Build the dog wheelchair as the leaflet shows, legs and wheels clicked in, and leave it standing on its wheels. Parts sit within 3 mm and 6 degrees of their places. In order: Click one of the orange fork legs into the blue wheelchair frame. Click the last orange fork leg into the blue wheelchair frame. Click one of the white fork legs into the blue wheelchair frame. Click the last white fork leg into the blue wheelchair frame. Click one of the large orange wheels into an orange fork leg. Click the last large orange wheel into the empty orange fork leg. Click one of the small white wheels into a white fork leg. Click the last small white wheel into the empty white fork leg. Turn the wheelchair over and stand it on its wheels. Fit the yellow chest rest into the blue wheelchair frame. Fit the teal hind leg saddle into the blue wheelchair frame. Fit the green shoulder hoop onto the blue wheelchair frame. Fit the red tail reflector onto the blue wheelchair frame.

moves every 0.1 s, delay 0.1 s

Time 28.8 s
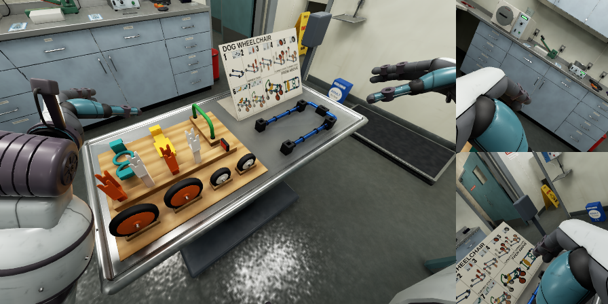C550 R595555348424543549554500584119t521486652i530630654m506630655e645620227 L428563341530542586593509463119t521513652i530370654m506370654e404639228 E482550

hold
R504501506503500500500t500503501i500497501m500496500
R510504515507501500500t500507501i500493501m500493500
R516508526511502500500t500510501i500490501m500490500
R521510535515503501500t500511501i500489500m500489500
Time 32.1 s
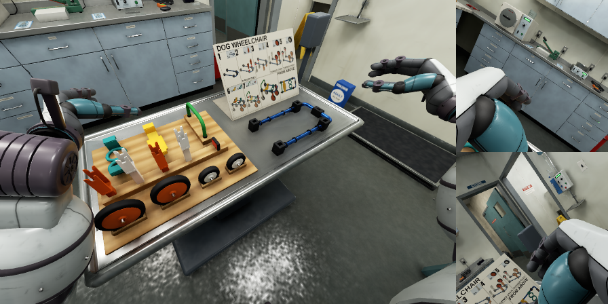C550 R607559367427527562558477578050t522523653i530593655m506593654e633631229 L428563341530542586593509463119t521513652i530370654m506370654e403639228 E482550

hold
hold
hold
hold
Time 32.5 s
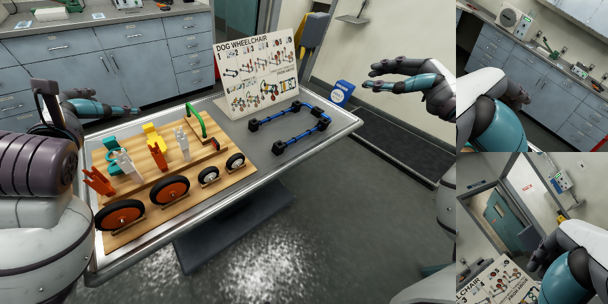C550 R607559367427527562558477578050t522523653i530593655m506593654e633631229 L428564341530542586593509463119t521513652i530370654m506370654e404639228 E482550

hold
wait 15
B497497505
B489490517
B479482531
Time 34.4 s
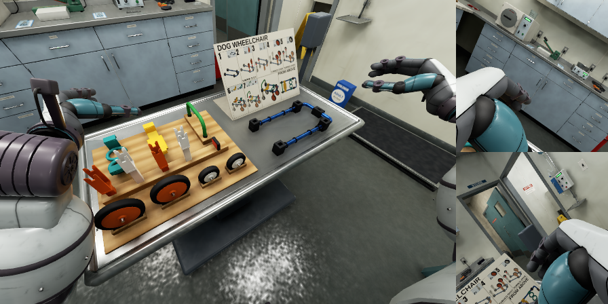C550 R607559367427527562558477578050t522523653i530593655m506593654e633631229 L428564341530543585593509463119t521513652i530370654m506370654e404639229 E482550

B471474543
B467469551
B466468554
B468470551
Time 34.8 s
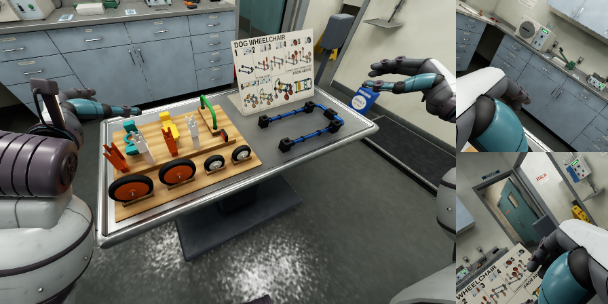C550 R607559367427527562558477578050t522523653i530593655m506593654e632631229 L428563341530542586593509463119t521513652i530370654m506370654e402639232 E482550

B472474544
B479481532
B489490518
B497496505
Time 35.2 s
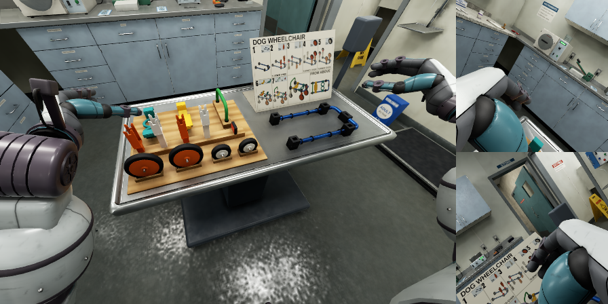C550 R606559367427527562558477578050t522523653i530593655m506593654e632632230 L428563341530542586593509463119t521513652i530370654m506370654e403639230 E482550

B500497499
B499494499
B497489500
B495484500
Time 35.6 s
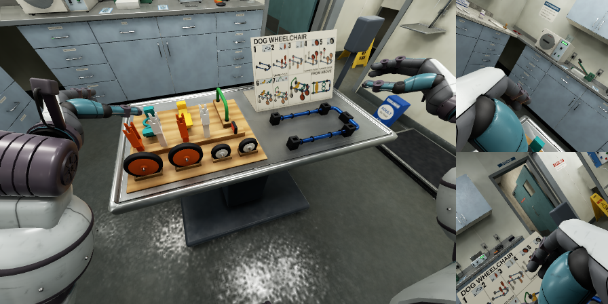C550 R607559367427527562558477578050t522523653i530593655m506593654e633631229 L428564341530542585593509463119t521514652i530370654m506370654e404639228 E482550

B493480500
B493477500
B492475500
B491472500
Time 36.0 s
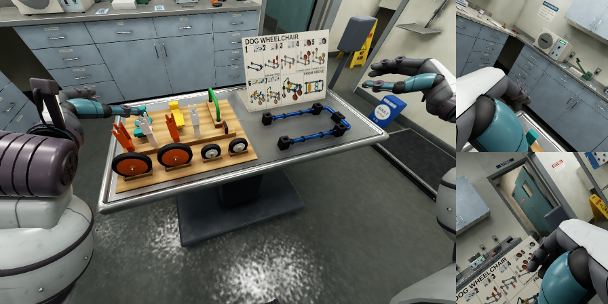C550 R607559367427527562558477578050t522523653i530593655m506593654e632631229 L428563341530542586593509463119t521514652i530370654m506370654e402639228 E482550

B490469500
B490466500
B490465500
B489464500
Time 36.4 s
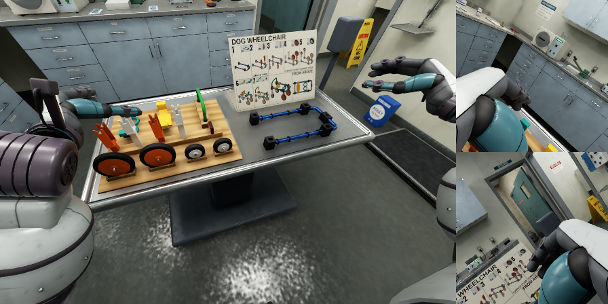C550 R607559367427527562558477578050t522523653i530593655m506593654e631631229 L428563341530542586593509463119t521514652i530370654m506370654e402639228 E482550

B488462500
B488461500
B488461500
B488462500
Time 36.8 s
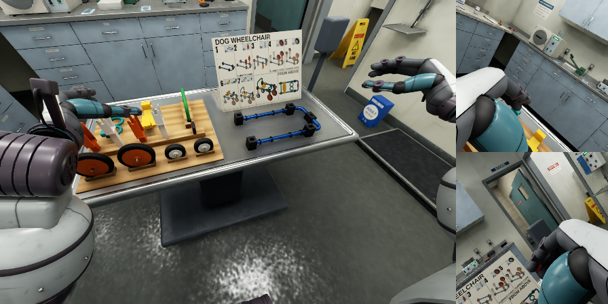C550 R607559367427527562558477578050t522523653i530593655m506593654e631631230 L428563341530542586593509463119t521514652i530370654m506370654e401639228 E482550

B489463500
B489463500
B489464500
B490466500
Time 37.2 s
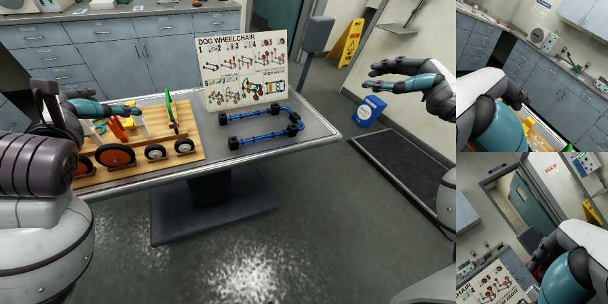C550 R607559367427527562558477578050t522523653i530593655m506593654e631631229 L428564341530542586593509463119t521514652i530370654m506370654e402639228 E482550

B491469500
B491471500
B492474500
B493477500
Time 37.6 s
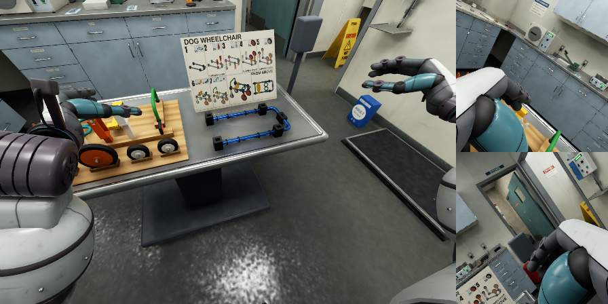C550 R607559367427527562558477578050t522523653i530593655m506593654e632631229 L428564341530542586593509463119t521514652i530370654m506370654e402639228 E482550

B494480500
B495483500
B496487500
B497492500
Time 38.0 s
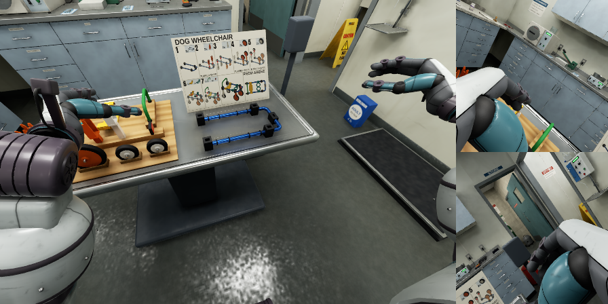C550 R607559367427527562558477578050t522523653i530593655m506593654e632631229 L428563341530542586593509463119t521514652i530370654m506370654e403639228 E482550

B498496500
hold
hold
hold
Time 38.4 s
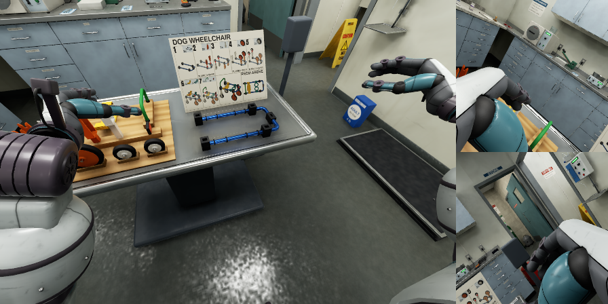C550 R607559367427527562558477578050t522523653i530593655m506593654e633631229 L428563341530542586593509463119t521514652i530370654m506370654e404639228 E482550

hold
hold
E507495
E528481
E556463
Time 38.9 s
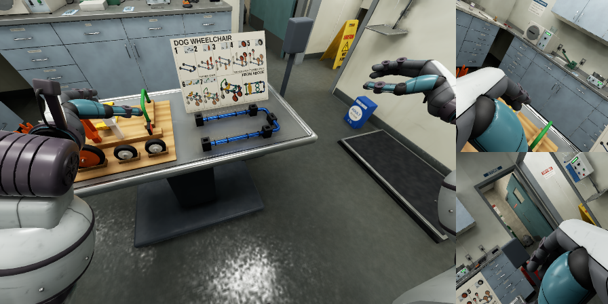C549 R609559366428527563559477577050t522523653i530593655m506593654e633632227 L429564342531542585592509462119t521514652i530370654m506370654e404639229 E483549

E575450
E574451
E551466
hold
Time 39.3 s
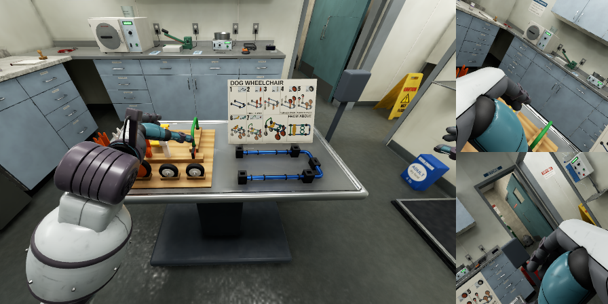C538 R643563328449527581579477557050t522523653i530593655m506593654e627636189 L464568356554542573577509437119t521514652i530370654m506370654e408643256 E500538

hold
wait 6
Li502500500m501500500
Li503500500m502500500
Li503500500m503500500
